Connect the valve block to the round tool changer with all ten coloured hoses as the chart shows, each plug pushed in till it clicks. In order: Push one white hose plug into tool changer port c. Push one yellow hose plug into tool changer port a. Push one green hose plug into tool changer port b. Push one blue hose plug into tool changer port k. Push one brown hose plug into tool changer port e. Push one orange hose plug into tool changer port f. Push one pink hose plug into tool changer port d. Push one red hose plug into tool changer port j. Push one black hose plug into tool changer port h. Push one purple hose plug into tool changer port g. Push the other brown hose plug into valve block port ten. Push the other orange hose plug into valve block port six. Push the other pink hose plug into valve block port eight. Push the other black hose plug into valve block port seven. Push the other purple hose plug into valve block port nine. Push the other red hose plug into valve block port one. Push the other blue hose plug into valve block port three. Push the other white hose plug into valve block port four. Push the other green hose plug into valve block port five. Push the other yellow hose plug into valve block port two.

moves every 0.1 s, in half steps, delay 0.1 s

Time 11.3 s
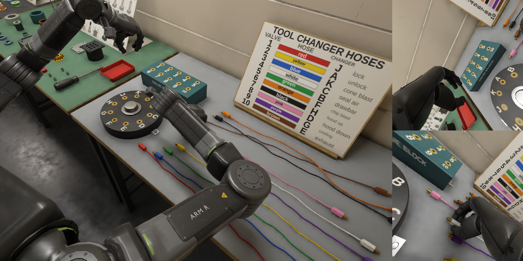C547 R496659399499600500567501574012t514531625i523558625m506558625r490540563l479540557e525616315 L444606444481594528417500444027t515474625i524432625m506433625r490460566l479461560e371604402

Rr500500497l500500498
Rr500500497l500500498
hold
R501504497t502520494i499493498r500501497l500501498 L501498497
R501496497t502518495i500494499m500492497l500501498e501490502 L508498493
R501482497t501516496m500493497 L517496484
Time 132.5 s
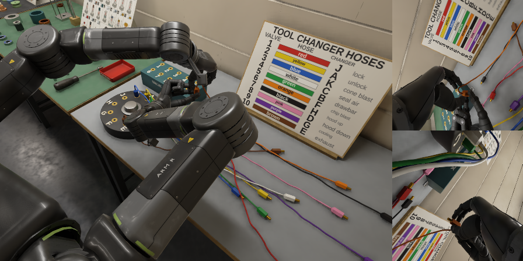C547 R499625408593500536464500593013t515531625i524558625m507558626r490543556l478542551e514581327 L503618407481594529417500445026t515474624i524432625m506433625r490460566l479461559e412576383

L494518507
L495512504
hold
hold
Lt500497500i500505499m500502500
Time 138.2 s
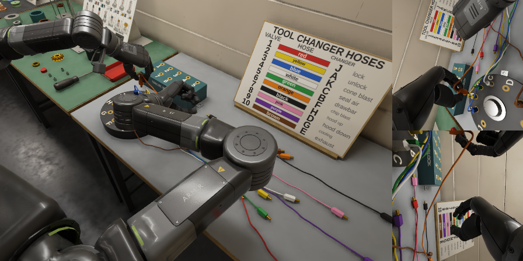C547 R500624389577563512511469595023t515528624i524566626m506566625r490540566l479539560e526595317 L451619416494594533401499484006t514464624i524442626m506444625r489457556l478459551e350586400

R497502519510516537500 L405520439498512501500
R488508535510518537500 L418528445497510503500
R478512548510518537500 L438542458497508503500
R473514556510516537500 L463558472
R472516561510516537500e467520535 L483568485498502501500
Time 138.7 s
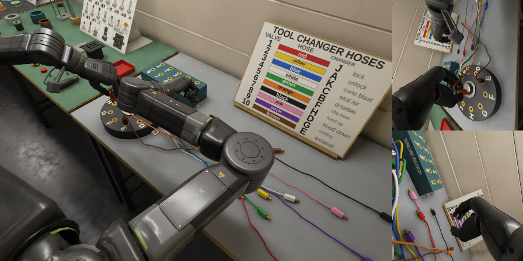C547 R496626396555583508534469589024t515527624i524566626m506566625r490540566l478539560e522601322 L431627404496594533400498493006t514464624i524442626m506444625r489457556l478459551e331592395

R474516560510516537500e466518533 L496562491
R474516560510516537500e465520531 L500544496
R473526556510516537500 L500524496
R473538556513516538500
R478554548511516534500 L500502496
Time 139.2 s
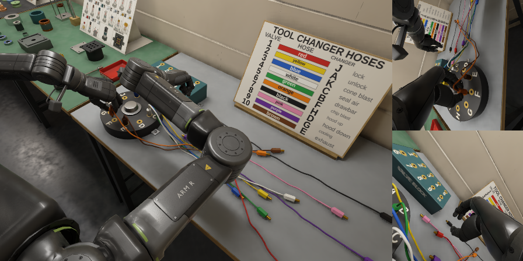C547 R488632412527596510555476580024t515527624i524566626m506566625r490540566l478539560e513607330 L430639403496595532400498494006t513464624i524442626m506444625r489457556l478459551e330596395

R485564538509512527500
R490562523505508517500
R495548509
R497526499
R500510496
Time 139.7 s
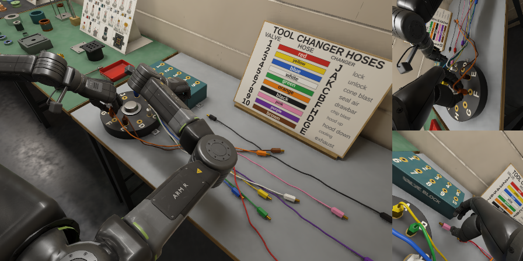C547 R484647419512599513565483574024t515527624i524566626m506566625r490540566l478539560e510616331 L430639403496595532400498494006t513464624i524442626m506444625r489457556l478459551e330596395

hold
hold
hold
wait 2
R503498497 L503498497
hold
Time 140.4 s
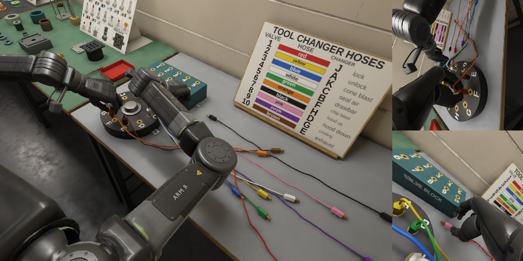C547 R485647419512598513565482574024t515527624i524566626m506566625r490540566l478539560e510616331 L430639403496595532400498494006t513464624i524442626m506444625r489457556l478459551e330596395

R503498497
hold
L501496497
hold
hold
L501498497
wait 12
L499498498499500496500
L497500499495500493500
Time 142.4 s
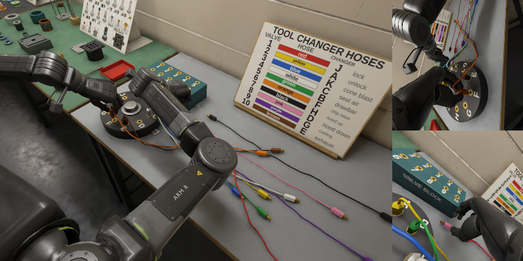C547 R485647419512598513565482574024t515527624i524566626m506566625r490540566l478539560e510616331 L430639403496595532400498494006t513464624i524442626m506444625r489457556l478459551e330596395

L494504500490500487500
L494504502489500483500
L494506502490500487500
L498504501494500491500
L502506499496502495500
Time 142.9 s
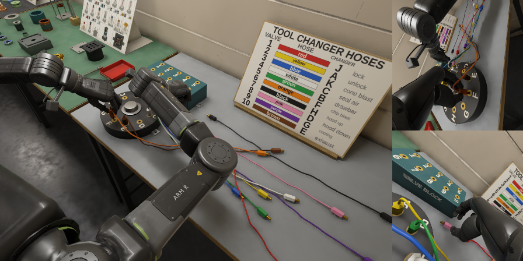C547 R485647419512598513565482574024t515527624i524566626m506566625r490540566l478539560e510616331 L429641403506597525401508493006t513464624i524442626m506444625r489457556l478459551e324599392

L503508501
L502510499
L501510497
hold
hold
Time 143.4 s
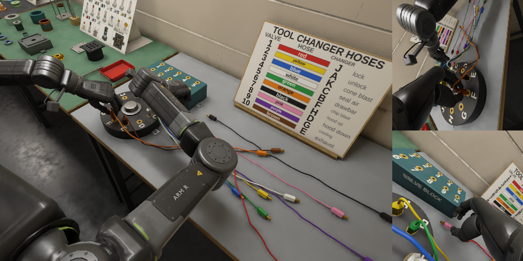C547 R485647419512598513565482574024t515527624i524566626m506566625r490540566l478539560e510616331 L429643404508597524401510494006t513464624i524442626m506444625r489457556l478459551e324600392

hold
R501506497500498500500 L499506498
R502516499500496500500e505504496 L499510498
R502530499501494502500e508510493 L499516498e500500500
R502538499503494501500 L499518498
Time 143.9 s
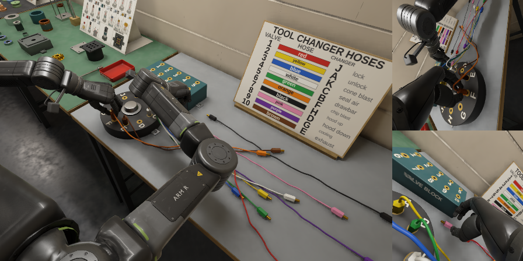C547 R485649419512598513563482575023t515527624i524566626m506564625r490540566l478539560e511617330 L429644404508597524401510494006t513464624i524442626m506444625r489457556l478459551e323601392

R504540500501496502500m500504501 L499518498
R507536501m500505501 L500520500
R506530500m500506501
R505532496m500506501 L501518502
R505530496 L501514502
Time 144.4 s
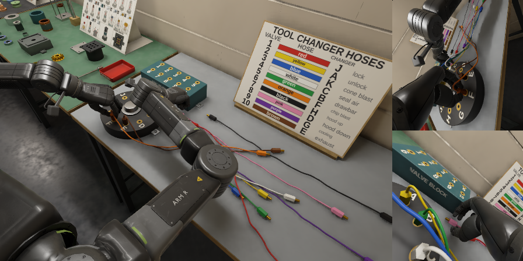C547 R484656418512598516561480577024t515527624i524566626m506566625r490540566l478539560e511621329 L429645403509597525401511494006t512464624i524442626m506444625r489457556l478459551e323601391

R503508497493500505500 L500506500
R503510497488500509500 L499500498
R504512499484500513500 L500498500
R507516501480500514500i499500499
R510520503479500517500
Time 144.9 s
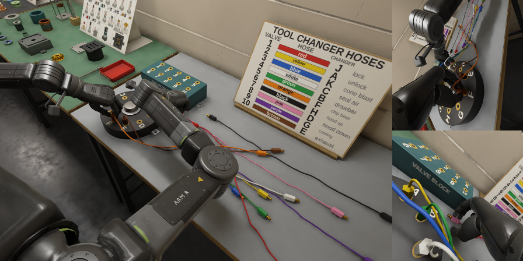C547 R483656417508599511562486577025t515527624i524567626m506567625r490540566l478539560e511620329 L429645403508597524401510494006t513464624i524442626m506444625r489457556l478459551e323601392

R510522504482500514500i499500499
R512520504486500512500m501504501
hold
Ri501500500m501507501
Ri501500501m501508502
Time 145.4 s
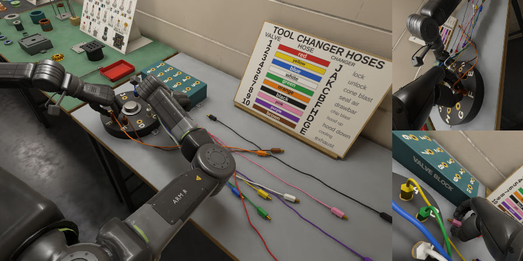C547 R483658417501600502562497578023t514527624i523566625m507563625r490540566l478539560e510621330 L429645403508597524401510494006t513464624i524442626m506444625r489457556l478459551e323601392

Rm500509502
Rm500509501
Rt501505500i500496500m500496500 L502496499
Ri500494500m500495500 L502494499
Ri500494500 L502492499
Rt500499500i500494500m500502500
